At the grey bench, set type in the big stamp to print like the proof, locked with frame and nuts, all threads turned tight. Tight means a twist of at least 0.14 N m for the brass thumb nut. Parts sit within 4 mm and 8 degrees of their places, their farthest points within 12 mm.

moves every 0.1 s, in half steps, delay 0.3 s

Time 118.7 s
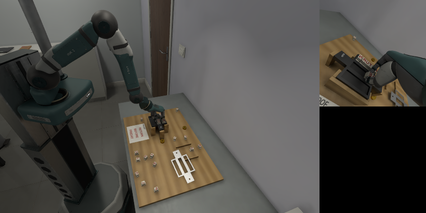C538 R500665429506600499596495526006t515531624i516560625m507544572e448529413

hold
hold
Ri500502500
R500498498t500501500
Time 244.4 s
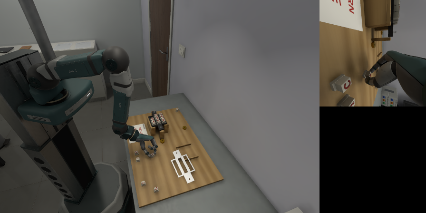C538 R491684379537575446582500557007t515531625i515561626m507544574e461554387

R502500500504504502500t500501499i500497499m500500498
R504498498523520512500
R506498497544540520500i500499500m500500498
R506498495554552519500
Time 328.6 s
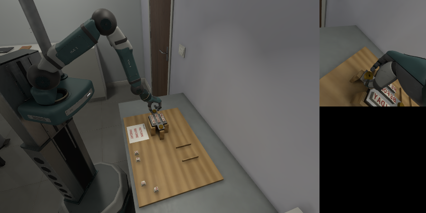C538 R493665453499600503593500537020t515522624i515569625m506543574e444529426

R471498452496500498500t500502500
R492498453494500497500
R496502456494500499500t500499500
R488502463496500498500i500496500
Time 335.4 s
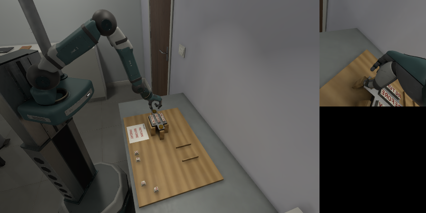C538 R492666456498600504593500537019t515523624i515570625m506543574e443529427

R488502463t500499500
R507500493i500496500
R533500527502500500500i500495500
R528502546504500502500i500497500
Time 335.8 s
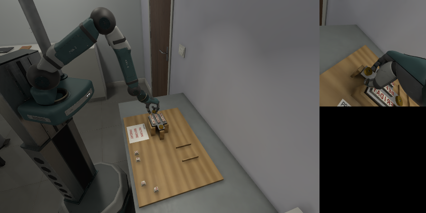C538 R490665447500600501593500537019t515524625i515573625m506543574e444527423

R508502547506500503500i500499500
R506498544i500501500
R509498535504500502500t501502500
R490498505502500500500
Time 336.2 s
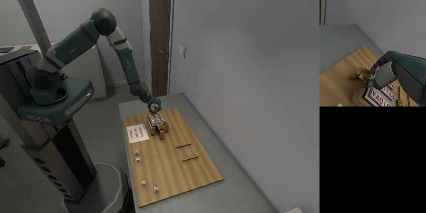C538 R494666452499600502593500537019t515522625i515569625m506543574e444529426

R465500471498500498500t500504499
R471498452496500498500t500502500
R492498453494500497500t499500500
R496502456494500499500
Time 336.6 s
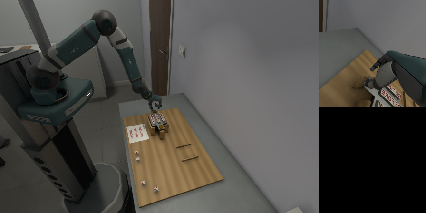C538 R492665456498600504593500537019t516523625i515570626m506543574e443529427

R486502459494500499500i500496499
R485500473i500495499
R493500489
hold
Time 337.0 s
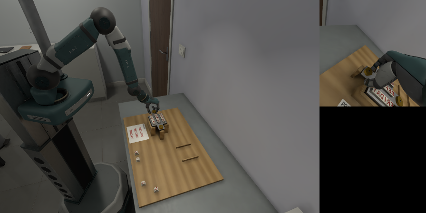C538 R490665447500600501593500537020t515524625i515573626m506543574e444527423

Ri500500501
R504498504
R522500520502500502500i500501500
R538502539504500502500
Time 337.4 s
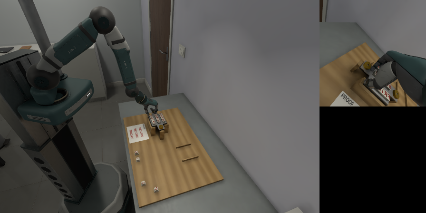C538 R488665444500600500593500538018t515524625i515569625m506543574e444527423

R527502548504500502500
R506500546506500501500
R504498544506500501500
R509498535504500502500t501502499
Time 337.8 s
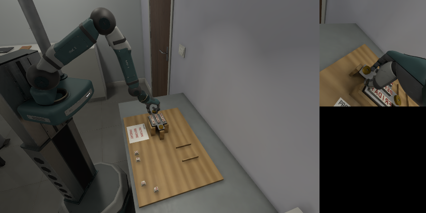C538 R493666450499600501593500537018t515524625i515570625m506544574e444529425

R490498505
R467500471498500500500t501503499
R471498452496500498500t500501500
R492498453496500496500
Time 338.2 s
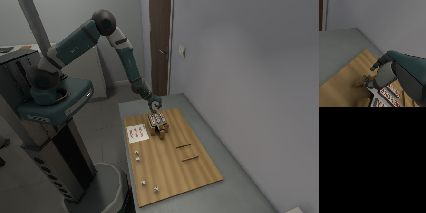C538 R494665457498600504593500538020t515522625i515570625m506544574e443530428

R494502456494500499500
R488502463i500496500
R509500493498500500500i501495499
R533500527502500500500i501494499
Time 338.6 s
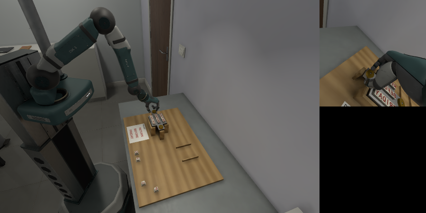C538 R490665449500600502593500537020t515524624i515574626m506544574e443527424

R528502546504500502500i500497500
R508502547506500501500i499500500
R504498544506500501500
R509498535504500502500t501502500i500501500
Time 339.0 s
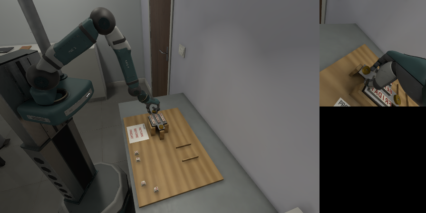C538 R493665450499600501593500537017t515524624i516569625m506543574e444529425

R490500505
R467500469498500500500t500503500
R471498452496500498500
R492498455496500496500t499500500
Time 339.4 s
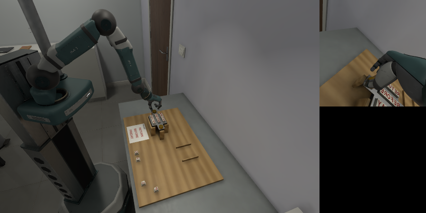C538 R494665458498600504593500538019t515522625i515569625m506543574e443530428

R494502456494500499500
R486500459494500499500t500499500
R485486473i500495500
R493474489i500495500
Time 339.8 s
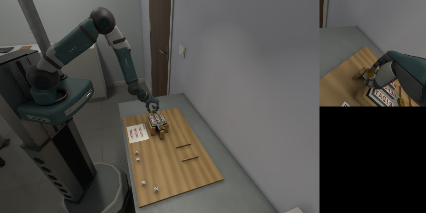C538 R490665449500600502593499537019t515524625i515573626m506543574e443527424

R500478498i500499500
R500486500
R500492500
R500496500
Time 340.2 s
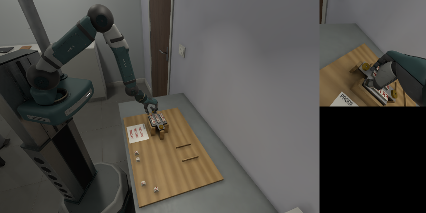C538 R488662444500600500593500537018t515524625i515569626m506543574e441524422

R500498500
hold
hold
hold
